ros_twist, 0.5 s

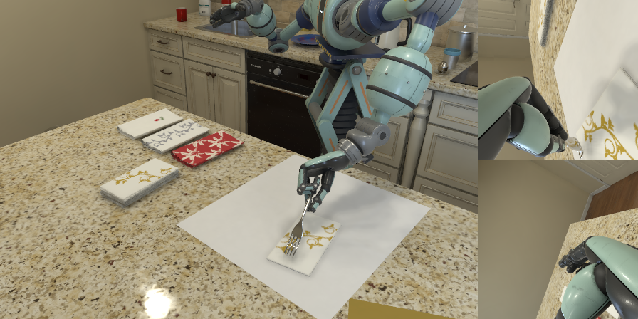R 447 -57 363, 2 100 7, 96 0 -27, 96, tips 15 -12 123, 21 106 124, 4 106 125, -13 107 122. L 293 746 84, 30 68 -67, -92 40 0, 0, tips 10 -41 124, 17 -49 125, 6 -44 68, -10 -41 60. Camera 486 1499 638, -4 -87 -49, -100 5 -1

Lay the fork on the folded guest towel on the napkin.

right_twist: {linear: {x: 0.000, y: 0.000, z: 0.000}, angular: {x: 0.00, y: 0.00, z: 0.00}}
right_gripper: {position: 0.096}
right_thumb: {thumb_x: 0.000, thumb_y: 0.000, thumb_z: 0.000}
right_index: {index_x: 0.000, index_y: 0.000, index_z: 0.000}
right_middle: {middle_x: 0.000, middle_y: 0.000, middle_z: 0.000}
right_ring: {ring_x: 0.000, ring_y: 0.000, ring_z: 0.000}
left_twist: {linear: {x: -0.010, y: -0.007, z: -0.064}, angular: {x: -0.01, y: 0.01, z: 0.03}}
left_gripper: {position: 0.000}
left_thumb: {thumb_x: 0.001, thumb_y: -0.025, thumb_z: -0.009}
left_index: {index_x: 0.003, index_y: 0.023, index_z: -0.011}
left_middle: {middle_x: 0.000, middle_y: 0.001, middle_z: -0.002}
left_ring: {ring_x: 0.000, ring_y: 0.001, ring_z: -0.004}
